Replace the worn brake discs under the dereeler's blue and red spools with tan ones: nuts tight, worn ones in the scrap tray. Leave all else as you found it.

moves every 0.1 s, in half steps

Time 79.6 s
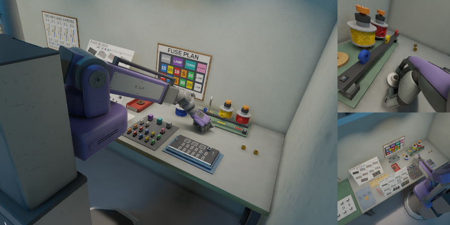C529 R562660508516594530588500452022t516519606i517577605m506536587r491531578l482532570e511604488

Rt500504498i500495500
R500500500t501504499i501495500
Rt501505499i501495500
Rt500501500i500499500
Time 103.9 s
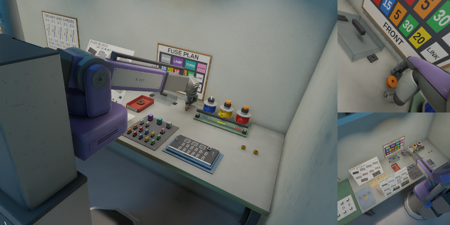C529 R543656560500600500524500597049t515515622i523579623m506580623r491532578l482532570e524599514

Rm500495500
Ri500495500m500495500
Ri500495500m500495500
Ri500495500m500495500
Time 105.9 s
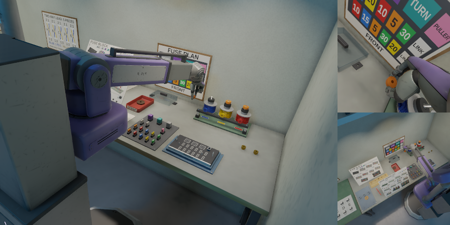C529 R551633556500600500539500592023t515525622i523564623m506564623r492529569l484530560e527579511

R593436455500558500500r500499496
R594448456499556498500r500500496l500501498
R583458462499548498500
R560470470499536498500
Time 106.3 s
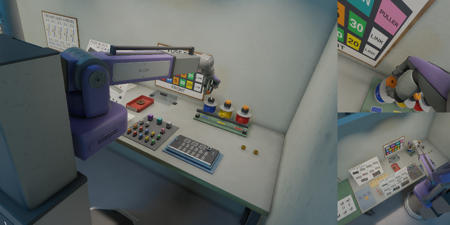C529 R570622547499600500571500570023t515525622i523564623m506564623r492528566l483531557e535569508

R540480480499526498500r500500497
R521490488
R507496495
hold
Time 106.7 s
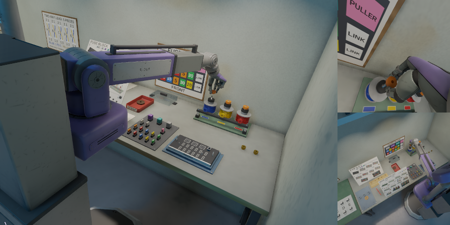C529 R576619545500600500579500561023t515525622i523564623m506564623r492528564l483531556e537567508

hold
hold
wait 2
R499504498
R499508498
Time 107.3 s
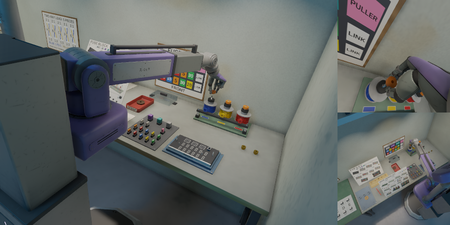C529 R576620545500600500579500562023t515525622i523564623m506564623r492528564l483531556e537568508

R499510498
R499510498
R499512498t503519494
R499512498
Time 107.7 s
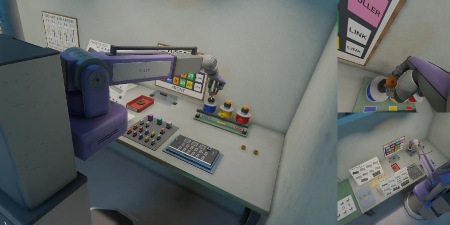C529 R575622545500600500579500562023t515525622i523564623m506564623r492528564l483531556e537570508

R499510498
R499510498
hold
hold
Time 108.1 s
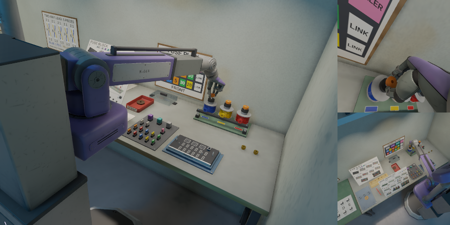C529 R575625545500600500579500562023t516525622i523564623m506564622r492528564l483531556e537572508

hold
R500502497
R500508497
R499510498
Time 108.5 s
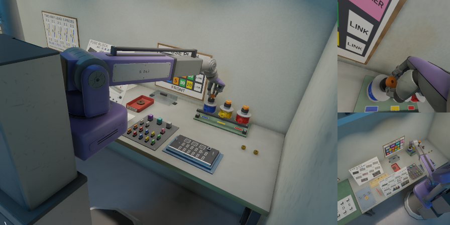C529 R575626545500600500579500562023t516525622i523564623m506564622r492528564l483531556e537573508

R499506498500506500500
R499502498500528500500
R499502498500554500500
R500502497500578500500
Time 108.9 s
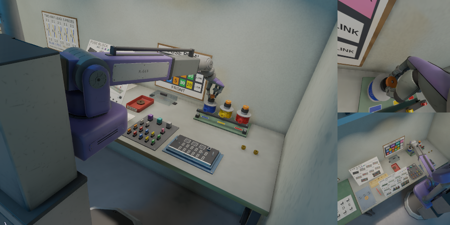C529 R575626545499600500592500538023t515526622i524564623m506564623r492528564l483531556e534574512

R500502497500586500500
R499502498499558498500
R499502498499524498500
hold
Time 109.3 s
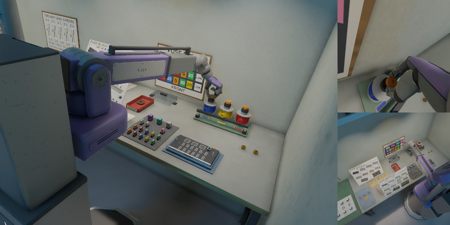C529 R575626545500600501600500505023t515525622i524564623m506564623r492528564l483531556e531574521

hold
Rt502515495i499493498m499495498
Rt501505499i500498500m500498500r500500499
Rt500499500i499500500m500501500r500499500
Ri500501500r499500500
Rt500499500m500501500r500500499
Rt500499500i500501500m500501500r500500499
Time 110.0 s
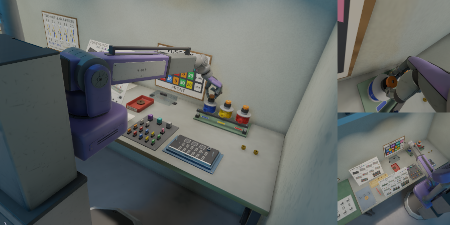C529 R575627545500600500600500505027t515523622i524566623m506565623r492528565l483531556e531574521

Rt500497500i500503500m500503500
Rt500494500i500508500m500508500r500500503l500499504
Rt500495500i500508500r500501506l499500505
Rt500499500i500505499r500501506l499500509
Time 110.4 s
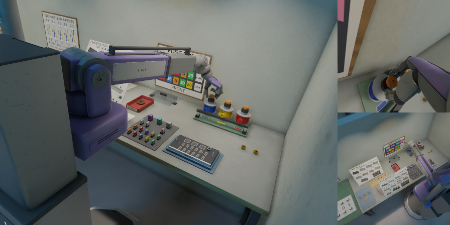C529 R575627545500600500600500505039t515518622i524573624m506573623r492528569l483531560e531574521

Rt500502500r499503507l500500505
Rr499502507l500501509
R496498505t500502500r499502505
R477498530
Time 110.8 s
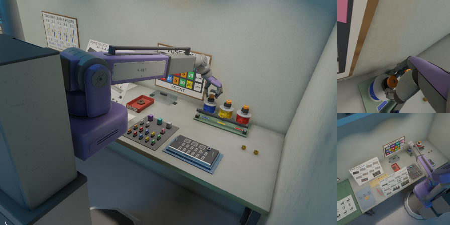C529 R575627546500600500600500505038t515521622i524574623m506574623r491531577l482531569e531574521

R461498549r500500501
R478498510
R501498453
R501498417l500501501
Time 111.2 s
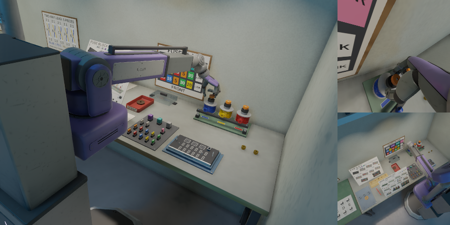C529 R572627545500600501600500505042t515521622i524576623m507580624r491531578l482532570e527574523

R492500415m498492499
R527500455i498492500
R566500500i499490500m500499500
R551500535i500498500
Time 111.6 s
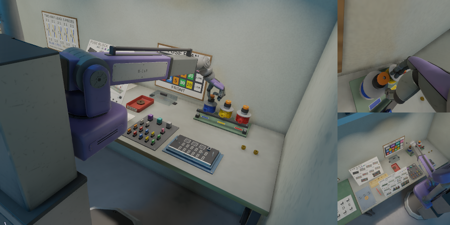C529 R579627539500600500600500505036t515521622i524573623m506573623r491531578l482532570e532574515

R509498552m500501500
R498496560
R505498560t508503500
R472498547t511510500
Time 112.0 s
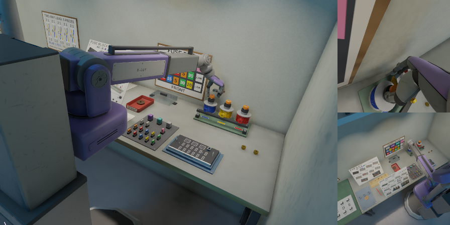C529 R579627551500600500600500505041t514517622i524573623m506574623r491531578l482532570e535574526

R433498520500500500500t507511499
R450498474t501503500
R490498436t499500500
R501498417t498499500
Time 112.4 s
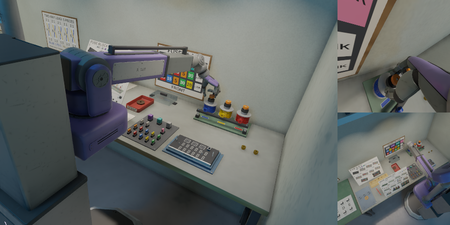C529 R572627545500600500600500505040t516522622i525576623m507580624r491531578l482532570e527574523

R494500414m498492499
R526500453t499499500
R564500501i498491500m500499500
R550500536i499498500
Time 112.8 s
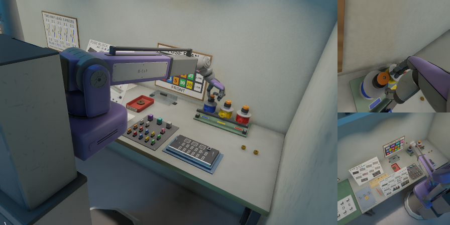C529 R579627539500600500600500505036t515521622i524573623m506573623r491531578l482532570e532574515

R509498552
R500496559i500501500
R506498561t507503500
R472500547t510511500
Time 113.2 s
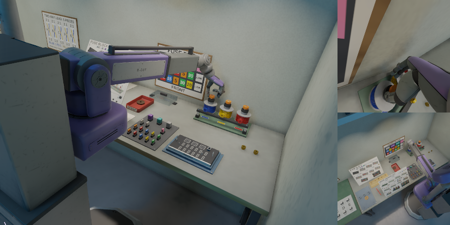C529 R579627551500600500600500505041t514517623i523574623m506574623r491531578l482532570e535574526

R433498520t506511499
R448496475t501503500
R490498436t499500500
R501500417
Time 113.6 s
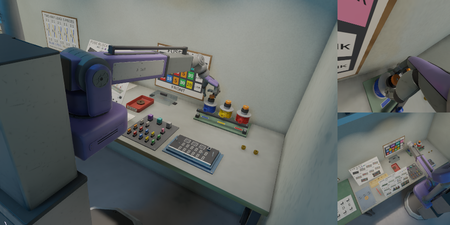C529 R572627545500600500600500505040t516523622i524576623m508580624r491531578l482532570e527574523

R494500414t499499500m498492499
R526500453m499494499
R566498500i499491500m500499500
R550500536i500498500m500501500
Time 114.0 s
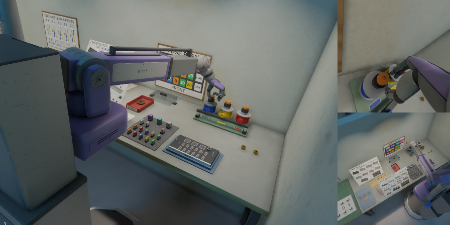C529 R577627538500600500600500505036t515522622i523574623m506573623r491531578l482532570e532574515

R508500550
R500498559
R506498561t508502500
R471498549t511510500
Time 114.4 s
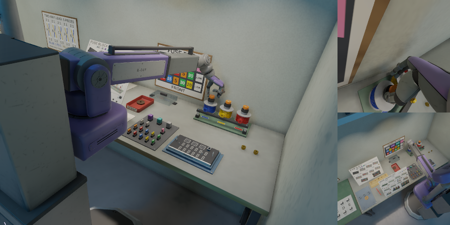C529 R579627551500600500600500505042t514517623i524573623m506574623r491531578l482532570e535575526

R433498520t507512499
R450498474t501503500
R490498436t499500500
R501498417t498498500
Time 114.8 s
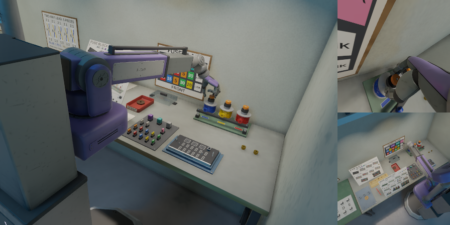C529 R572627545500600500600500505041t516522622i524576623m507580624r491531578l482532570e527574523

R487500414m498492499
R483500444t499499500m499494499
R491498477i498490500m500499500
R499500496i500497500
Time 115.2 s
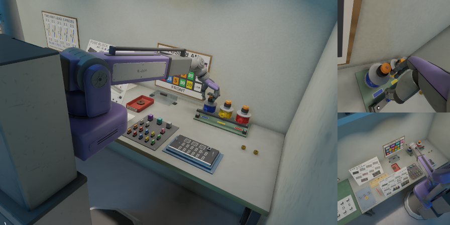C529 R569627535500600500600500505037t515521622i523573623m506573623r491531578l482532570e525574512

Ri500500499
Ri500501500
Ri500501500
R522498504
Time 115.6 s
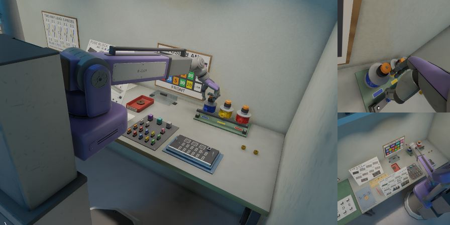C529 R570628536500600500600500505037t515521622i523574623m506574623r491531578l482532570e525574512

R564498514
R568498531
R526498545
R498498557
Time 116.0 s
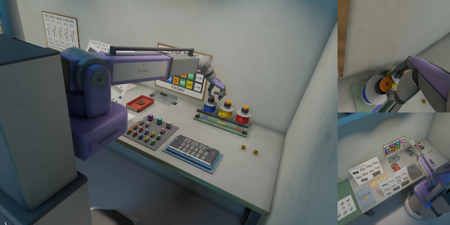C529 R579628543499600500600501505040t508518622i523574623m506574623r491531578l482532570e534574519

R506498561
R493498556t510507500
R447498537t509513499
R434498497t503506499
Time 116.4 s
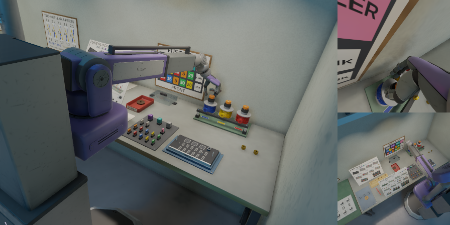C529 R573628553500600500600500505036t517522622i524574623m506574623r491531578l482532570e531575528

R471498452t499501500
R501498424t498499500
R493500410m498495499
R506500432t499499500m499492498
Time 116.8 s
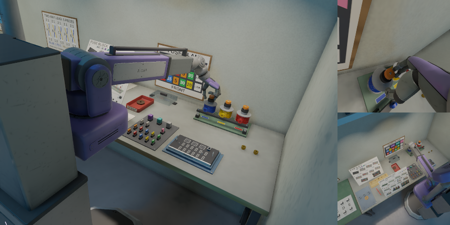C529 R571628538500600500600500505041t515522622i525581623m506575623r491531578l482532570e526574516

R550498477i498490500m500497499
R564500521m500500499
R526500545i500499500m500501500
R500498556
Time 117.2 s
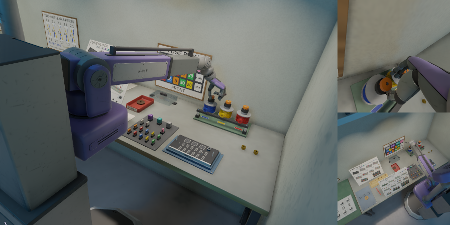C529 R579628541499600500600501505037t511521622i523573623m506574622r491531578l482532570e534575519

R506496561
R491498557t510506500
R447500537t510513499
R436498499t504506499
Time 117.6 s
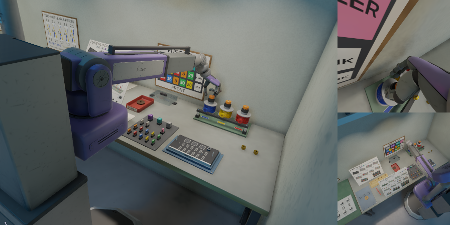C529 R573628553500600500600500505037t517522622i524573623m506574623r491531578l482532570e531575528

R474496452t500501500
R498498423t498499500
R493500410
R506500432m498492499
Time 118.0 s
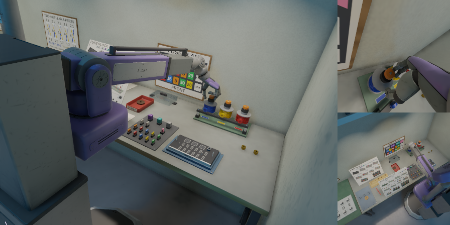C529 R571628538500600500600500505041t515522622i525581623m506575623r491531578l482532570e526574516

R552500476i498489500m500497500
R563500520m500499500
R526500545i500499500m500501500
R498498557i500501500
